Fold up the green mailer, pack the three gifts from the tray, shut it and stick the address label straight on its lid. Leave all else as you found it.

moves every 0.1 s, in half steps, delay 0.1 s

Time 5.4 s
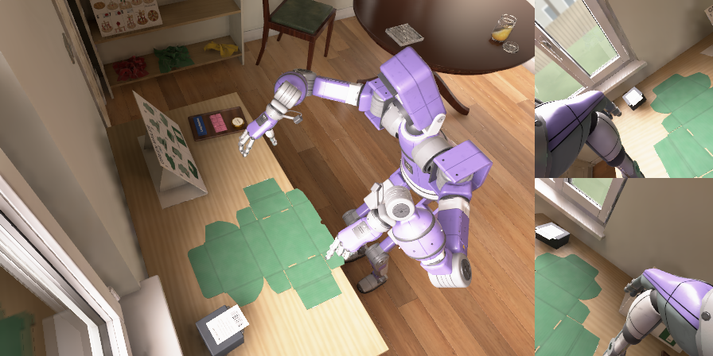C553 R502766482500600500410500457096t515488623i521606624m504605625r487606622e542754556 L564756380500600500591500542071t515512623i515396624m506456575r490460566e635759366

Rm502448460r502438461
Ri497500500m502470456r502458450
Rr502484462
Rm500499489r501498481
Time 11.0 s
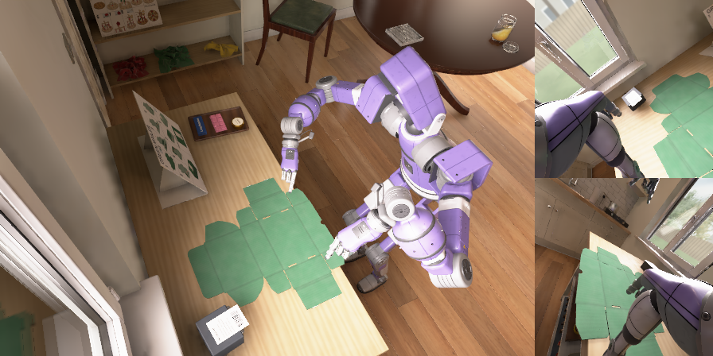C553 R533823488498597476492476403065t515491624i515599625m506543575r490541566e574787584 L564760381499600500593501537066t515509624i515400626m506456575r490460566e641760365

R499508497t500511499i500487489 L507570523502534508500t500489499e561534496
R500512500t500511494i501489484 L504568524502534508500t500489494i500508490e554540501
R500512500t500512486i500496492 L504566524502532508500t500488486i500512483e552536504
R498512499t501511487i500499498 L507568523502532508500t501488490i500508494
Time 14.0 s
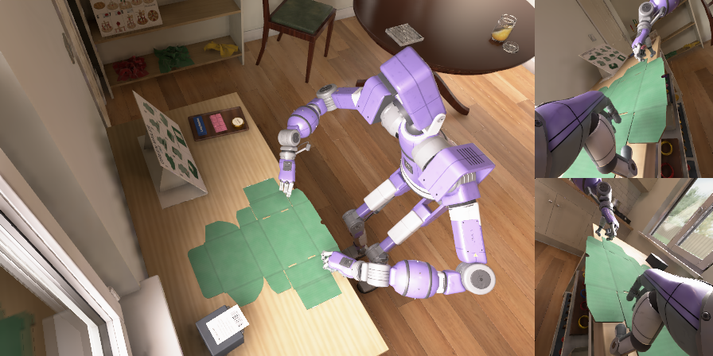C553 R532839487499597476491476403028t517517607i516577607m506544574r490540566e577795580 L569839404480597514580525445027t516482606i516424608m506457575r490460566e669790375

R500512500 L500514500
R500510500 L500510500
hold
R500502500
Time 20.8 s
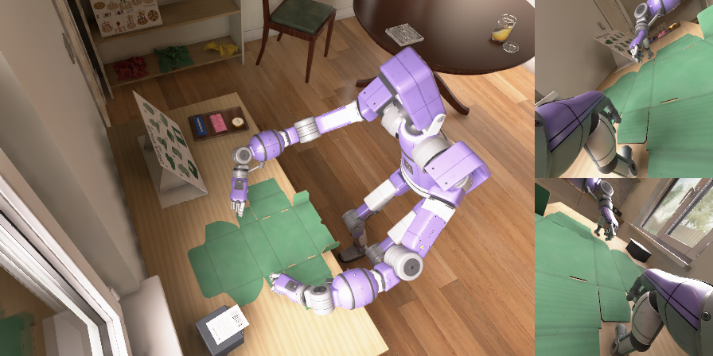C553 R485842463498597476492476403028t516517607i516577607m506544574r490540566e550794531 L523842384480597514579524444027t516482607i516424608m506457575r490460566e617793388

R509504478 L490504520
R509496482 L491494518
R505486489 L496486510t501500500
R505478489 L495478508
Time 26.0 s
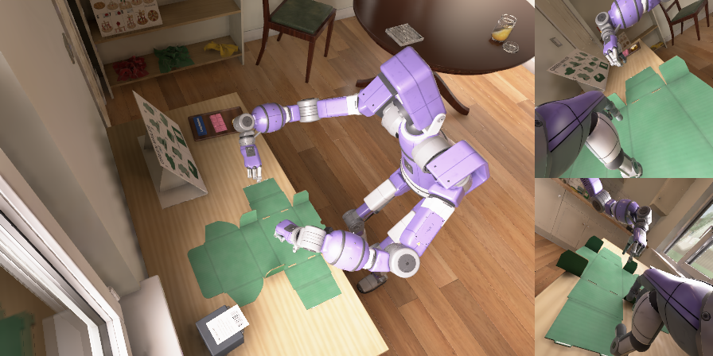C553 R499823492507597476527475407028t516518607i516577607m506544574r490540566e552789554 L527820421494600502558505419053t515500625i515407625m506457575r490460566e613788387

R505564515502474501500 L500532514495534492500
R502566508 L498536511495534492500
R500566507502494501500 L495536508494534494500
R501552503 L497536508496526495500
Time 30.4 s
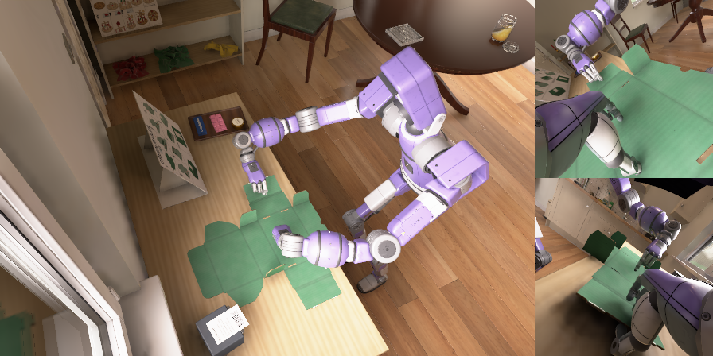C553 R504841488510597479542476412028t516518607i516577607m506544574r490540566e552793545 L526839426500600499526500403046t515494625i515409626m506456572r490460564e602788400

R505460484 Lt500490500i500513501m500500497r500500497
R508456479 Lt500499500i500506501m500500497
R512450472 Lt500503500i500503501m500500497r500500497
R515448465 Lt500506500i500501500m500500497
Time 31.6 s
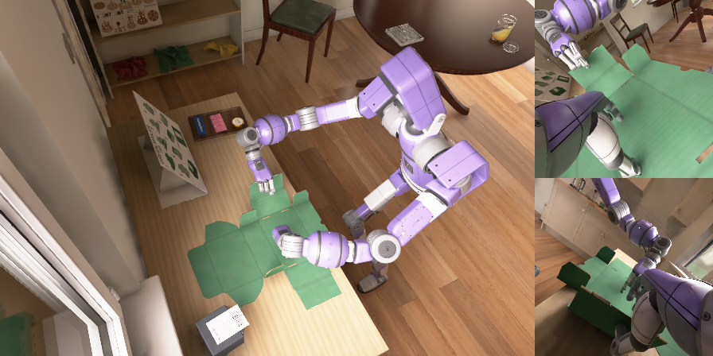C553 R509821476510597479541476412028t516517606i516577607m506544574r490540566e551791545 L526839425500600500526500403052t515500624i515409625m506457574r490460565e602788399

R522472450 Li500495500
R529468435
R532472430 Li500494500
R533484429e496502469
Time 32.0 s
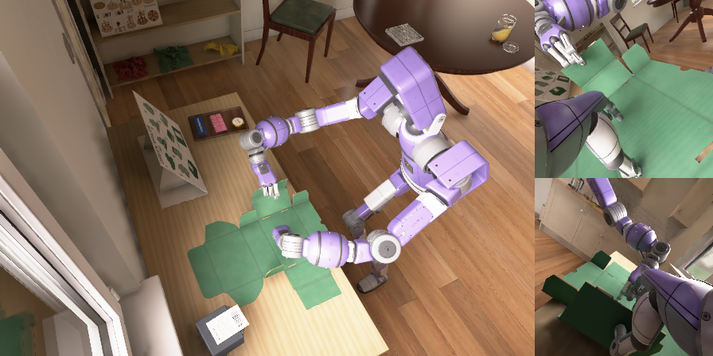C553 R514815466510597479542477412030t516516607i516577607m506544574r490541567e550791542 L526839425500600500526500403053t515500625i515409626m506457574r490460566e602788399

R527496437t500503499
R505506489r501498499 Li500493499
R475502548t500504498m500499500r501499499
R458504587
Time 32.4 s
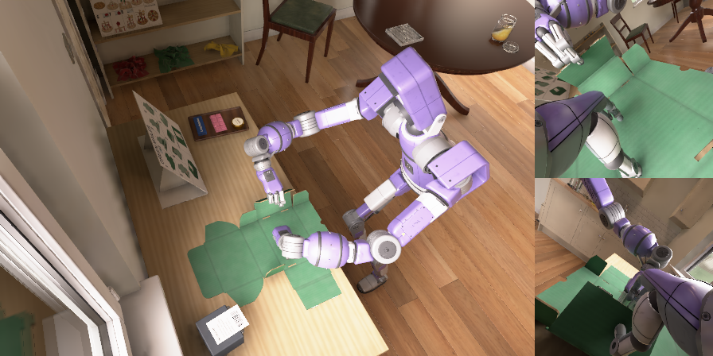C553 R517813459510597479542477412028t517517606i516577607m506544574r490540567e549791537 L526839425500600500526500403053t515500625i515407626m506457574r490460566e602788399

R455502592
R460488583t500499500r499500500
R466472566 L502510501i500494499
R486478519503498502500 L506480499
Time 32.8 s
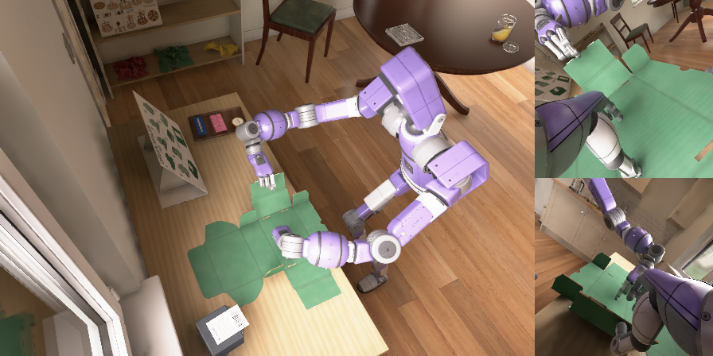C553 R508810478510597478541476412026t517519606i516577607m506543574r490540566e549787547 L526839425500600500526500403054t515500625i515405626m506457574r490460566e602788399

R505492470505496503500 L512448491
R516500444507494504500t500499500 L525438471502498501500i500502500e529484454
R519502439508494505500 L541450450506496501500i500505501
R518502441508496505500 L545464439508494503500
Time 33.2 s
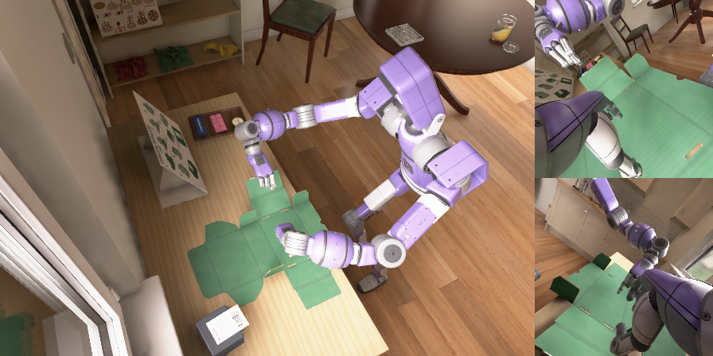C553 R510810470508598483545481413027t517518606i516577607m506543574r490540566e547787541 L531829420500600500527500404055t515500625i515404625m506457574r490460566e607786391

R520502442507496504500 L544468438510492504500
R520502442507494504500 L544474433510492504500i500501500
R520504442507494504500 L541480431511494502500
R517502442507496504500e493488458 L539486430511494502500
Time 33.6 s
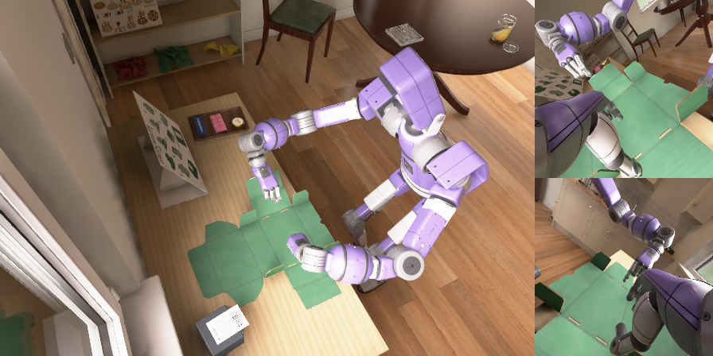C553 R513810460506599488549486414027t517518606i516577607m506543574r490540566e546786534 L539823408497600506532506405053t515500625i515407626m506457574r490460566e616786384

R517506442507496504500 L537488429510494504500t500498500i500501500
R517512447507494504500 L536490428508494503500t500495498i500507494
R518522448507494504500 L537492426508494503500t501491492i500510488
R513532456507496504500 L535492425510494504500t501488484i501511483
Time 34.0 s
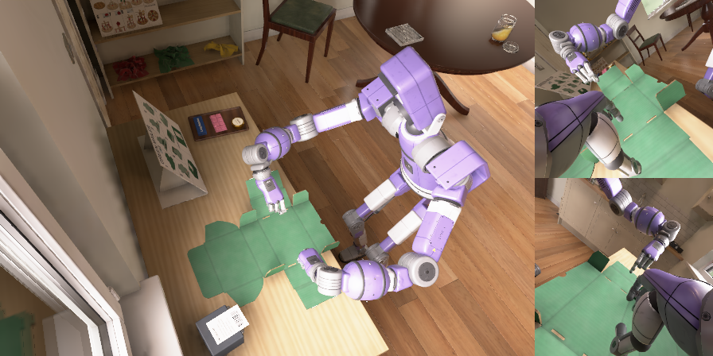C553 R517813447503600494552493415027t517518606i516577607m506543574r490540566e545784523 L548820391494599513536514408043t515494622i515415620m506457574r490460566e626785377

R511542464507496504500 L536496428510494504500t501490485i501508488
R509552475507494504500 L533512431509494501500t500496491i501504494
R507556481507494504500 L530532441509494501500t499500498i499500500
R507558485507494504500 L522554457508496503500t500494498i501505498m500500499r500500499
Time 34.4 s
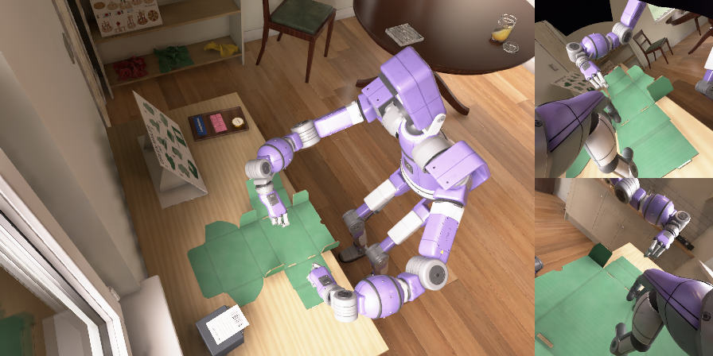C553 R519821442501600499555498417027t517518606i516577607m506543574r490540566e546785517 L554821379492598519539521410030t516485608i516423608m506457574r490460566e630784375

R506554487507496504500 L515570476505496503500t500498499i500501500m500500501r500500501
R503536492 L509580489t501495498i501504498m500500499r501500500
L506576494t500501499i499498500m500500501r500500501
L503560499t500501500i500499500
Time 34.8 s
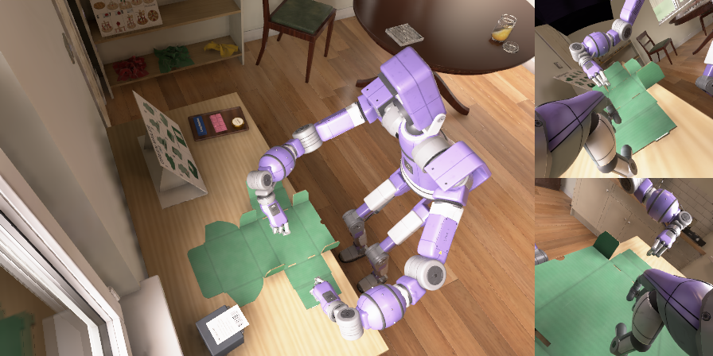C553 R520830439499600502557503418027t517518606i516577607m506543574r490540566e548787513 L557838374489597522541525412025t516481606i516426607m506457574r490460566e630788378

L500538504
L498518503
R500500500500498500500
Lm500500499
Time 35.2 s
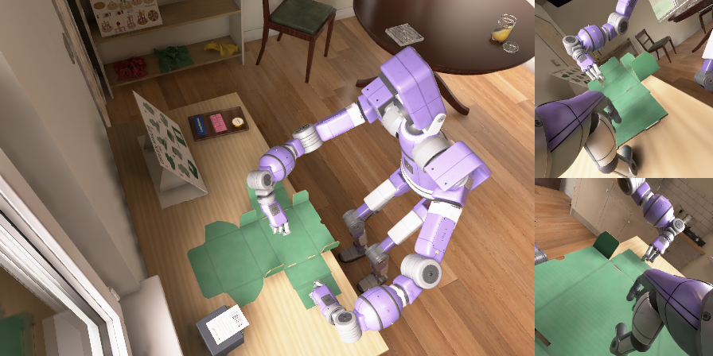C553 R520830440499600502557503418027t517518606i516577607m506543574r490540566e548787513 L557842374489597522541524412027t516482606i516424607m506457575r490460566e629790379

hold
Ri500500501
R500500500t500498504i499503506m500500504r500500501
Rt502491512i500512514m499503520r500498513
Rt499481517i502522516m498525542r499510539 Lt499501500
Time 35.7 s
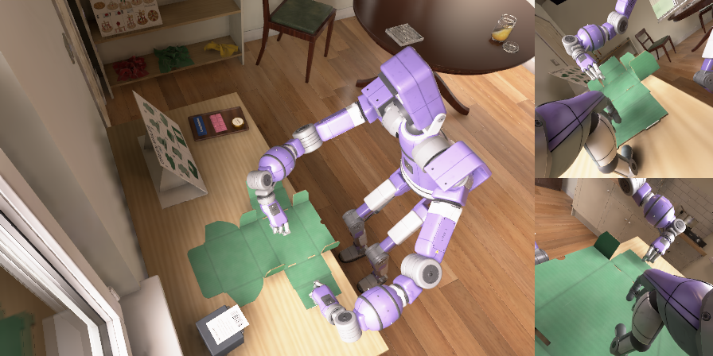C553 R520830440499600502558503419033t517515611i516582615m506543582r490539569e548787513 L557842374489597521541524412027t516482606i516424607m506457574r490460566e629790379

Rt498475512i504523509m498548543r498547553
Rt499481505i505514502m499557527r498564539
Rt500489499m500533509r499547515
Rt499496499i502501500m500519500r500525500
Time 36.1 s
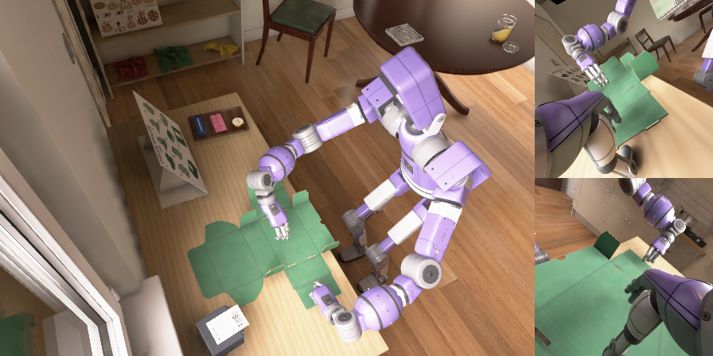C553 R520830440499600502558503419096t516490624i521605624m504599626r488596623e548787513 L557842374489597521541524412027t516482606i516424607m506457574r490460566e629790379

Rr500511498 Lt500502500
Rt499499500
hold
hold
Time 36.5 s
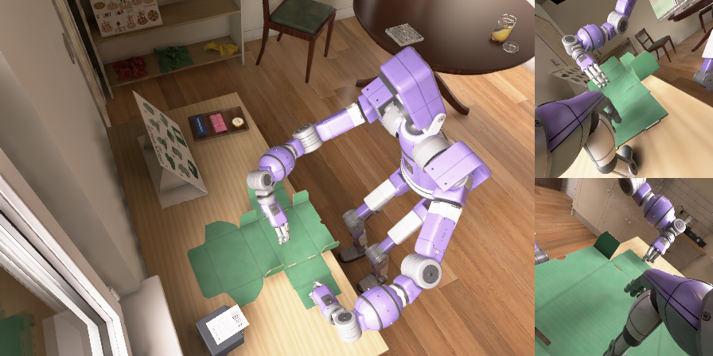C553 R520830440499600502558503418096t515488623i521606624m504606625r487607621e548787513 L557842374489597521541524412027t516482606i516424607m506457574r490460566e629790379

R500516500t500510501i500495501m500494500r500494500 L499504509e503498495
R501530498i500490501 L496504514
R501538498i500493501m500494501r500495500 L497506512503500499500
R501534498t500502500i500496500m500494500r500495500 Lt500501500
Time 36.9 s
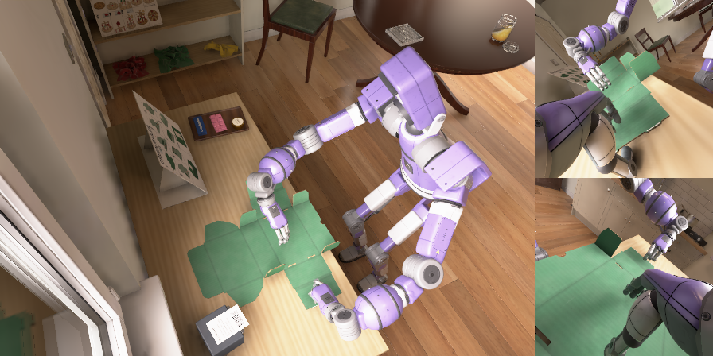C553 R520835439499600502558503418086t515497624i521597626m504601625r488601621e549789513 L556842376489597521541524412028t516483606i516424607m506457574r490460566e629789378

R500528500t500506501i500498500m500497500
R498520499t500500501i500499500m500497500r500497500
R498516499t500499500
R500518500i500501500 L500506504
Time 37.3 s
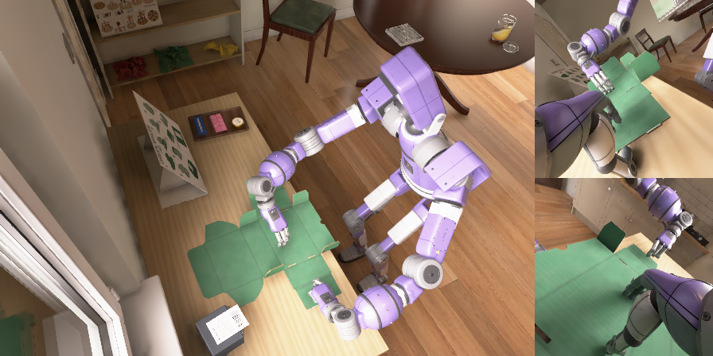C553 R520838439499600502558502419082t515499625i521595626m505597625r488597621e550790512 L556842376489597521541524412028t515483607i516424607m506457574r490460566e629789378

R499518502 L495506511
L491504518t501500500
L492494516
L496482510
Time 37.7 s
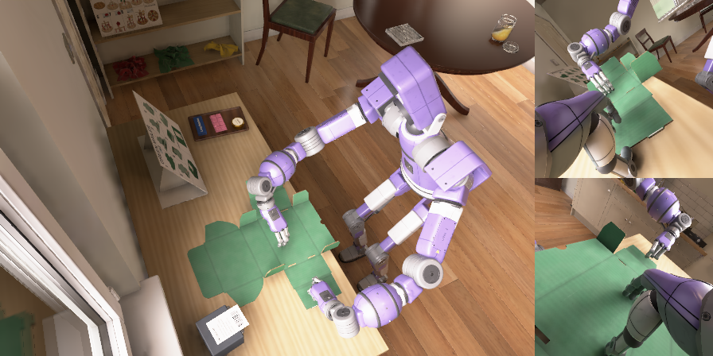C553 R520839439500600500558500419083t515498624i521595626m505596624r488597621e550790512 L555842378490597521541524412029t515484607i516424607m506457574r490460566e630790379

Rm498500502 L495472508t501499500
L494468510
Ri499501499 L493468515t501498499
L492466516t501497498
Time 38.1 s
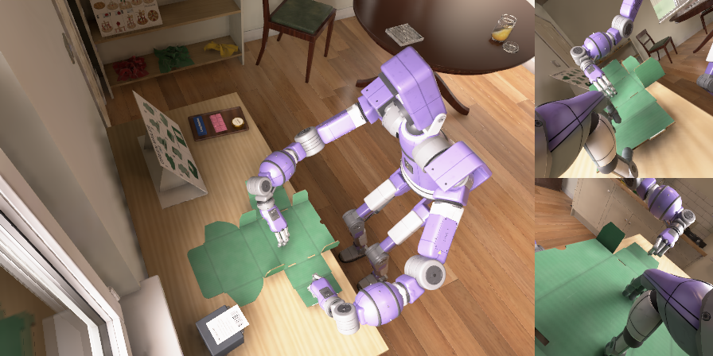C553 R520839439500600500558500419082t515498624i521596626m504595625r488597621e550790512 L555837379490597521541524412030t516485608i516424607m506457574r490460566e631789378

Rm498502502 L489464521t500496498
Rm498503502 L486464527
Ri501500501m498504502 L484468530
Rm498505502 L485474528t499497499
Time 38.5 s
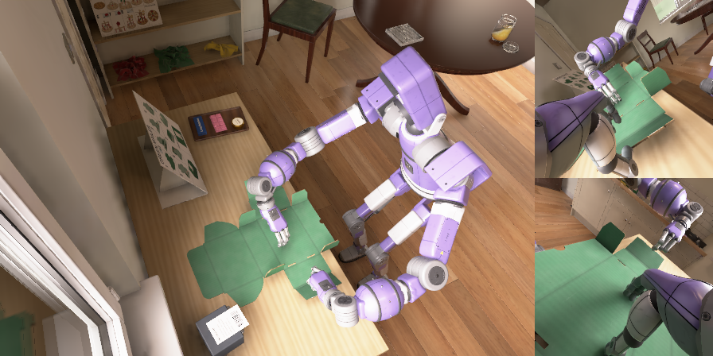C553 R520838439499600500558500419082t515498624i521596625m504594625r488597621e550790512 L553828383489597521541524412027t517483606i516424607m506457574r490460566e632788377

L488484523
Rm499505502 L494498510
Rm499506502 L505518489
L513538468
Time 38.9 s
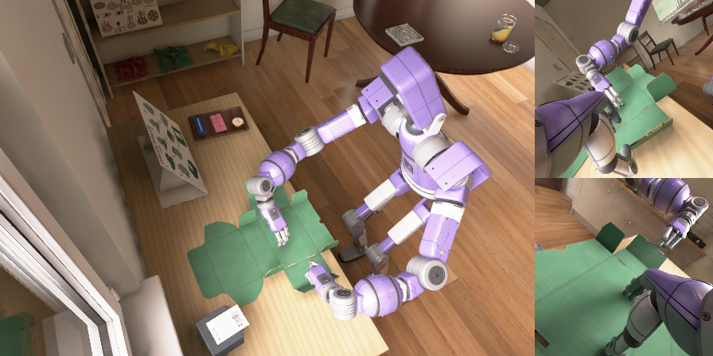C553 R520838439499600500558500419083t515498624i521596626m504594625r488597621e550790512 L553827384489597521541524412025t517481606i516424607m506457574r490460566e632788377

L520552456t499500500
Rm498506501 L520556453
Rm498507501 L514552466t500501500
L505548484
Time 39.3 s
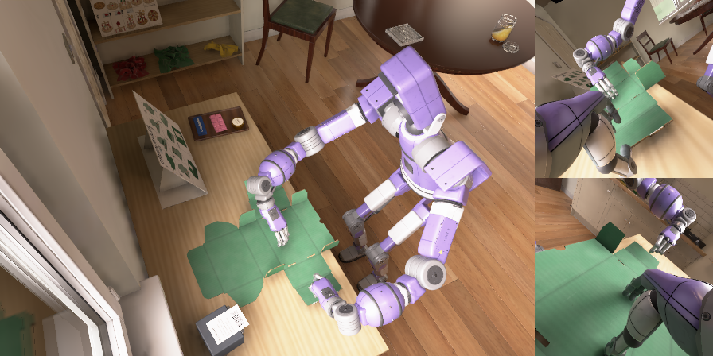C553 R520838439500600499558500419083t515498624i521596626m504595626r488597621e550790512 L556838376489597522541525412026t516481606i516424607m506457574r490460566e630789378

L495532508t500502500
L487514520
Rm498507501 L485504528t500501500
L485500528
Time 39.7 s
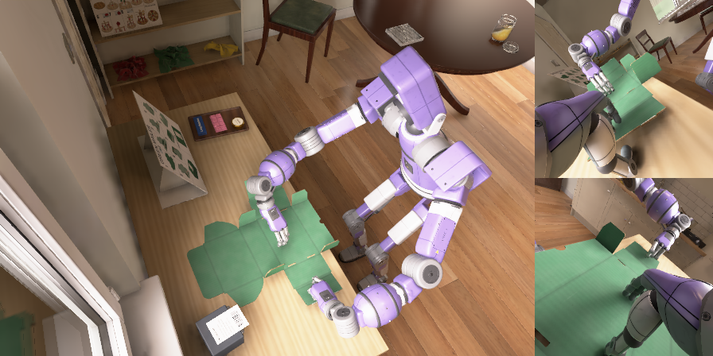C553 R520838439500600499558500419083t515498624i521596626m504595625r488597621e550790512 L555842380490597522541524412027t516482606i516424607m506457574r490460566e629791380

L491500518
hold
Rm498508500
hold
hold
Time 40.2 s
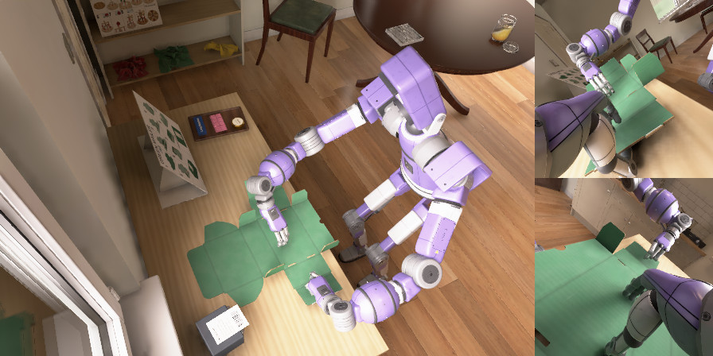C553 R520839439500600500558500419083t515498624i521596626m504596625r488597621e550790512 L554841382490597522541524412027t516482606i516424607m506457574r490460566e630792380

hold
L498502496
hold
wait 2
Rm497508502 L496486502
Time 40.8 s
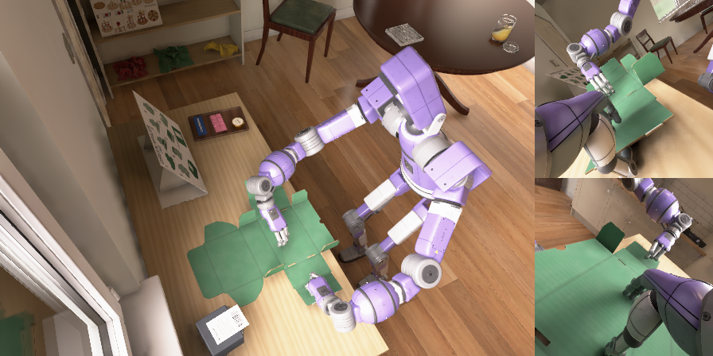C553 R520839439499600500558500419083t515498624i521596626m504596625r488597621e550790512 L554842382490597522541524412027t516482606i516424607m506457574r490460566e629792380

L495472508
L492460514e510488487
L490458520
Rm498508501 L487452525
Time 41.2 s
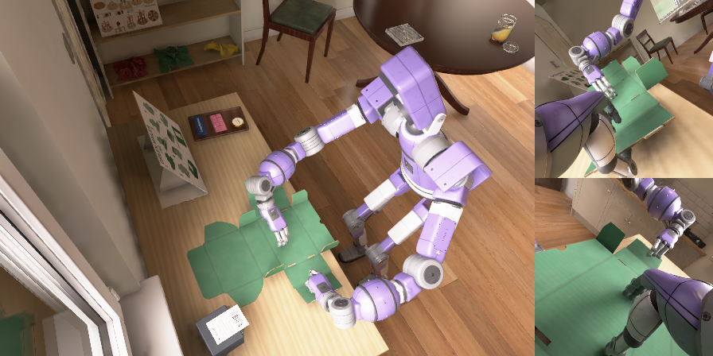C553 R520838439500600500558500419083t515498624i521596626m504596625r488597621e550790512 L553837384490597522541524412027t516482606i516424607m506457574r490460566e631791379

L483448532
L476444542
L474446550
L472452556
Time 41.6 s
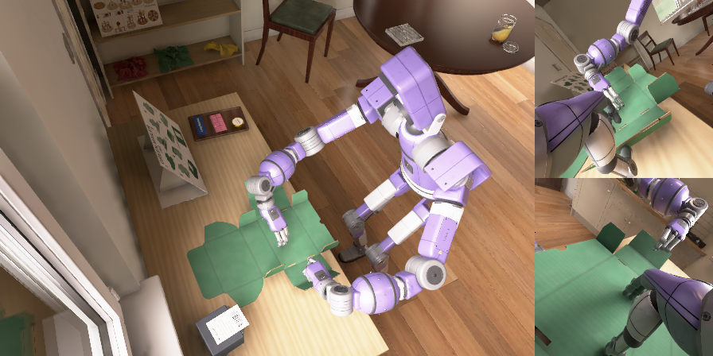C553 R520838439500600500558500419083t515498624i521596626m504596625r488597621e550790512 L550826390490597522541524412027t516483606i516424607m506457574r490460566e631789377

L469460561
L466468566t500500501
L465472568
L466484570t500499500
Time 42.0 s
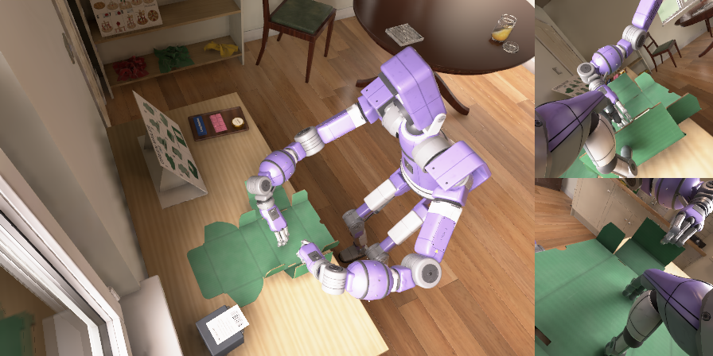C553 R520838439499600500558500419083t515498624i521596626m504596625r488597621e550790512 L543815404490597521541524412029t516484607i516424607m506457574r490459567e625788379

L468498563e474502515
Rm499508500 L493508512
L522514453t500495498
L540516414t499495498
